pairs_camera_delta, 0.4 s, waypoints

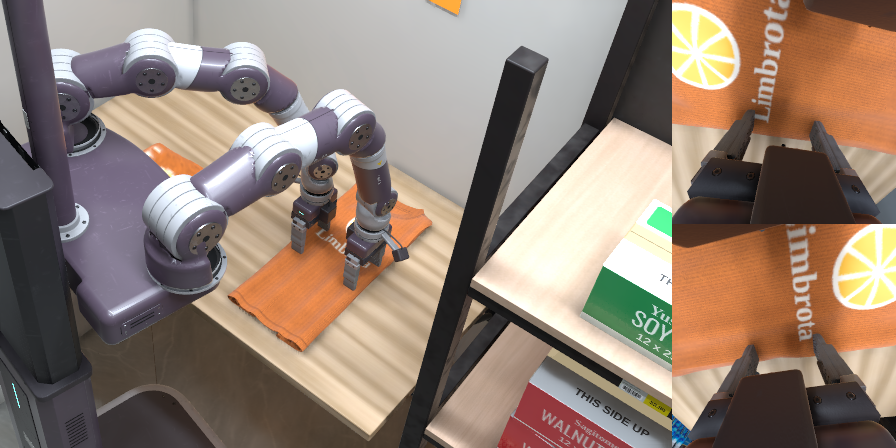R 56 99 1965, -10 68 72, 61 -53 59, 79. L -54 24 2018, -10 68 73, -61 54 -59, 80. Base. Camera 1519, 9 -68 -73

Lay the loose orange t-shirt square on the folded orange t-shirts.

R: position x=-1 y=+8 z=+9 rotation rx=+0.1 ry=+0.1 rz=-0.1 | L: position x=-1 y=+8 z=+10 | base forward=+0 left=+0 turn_left=+0.0
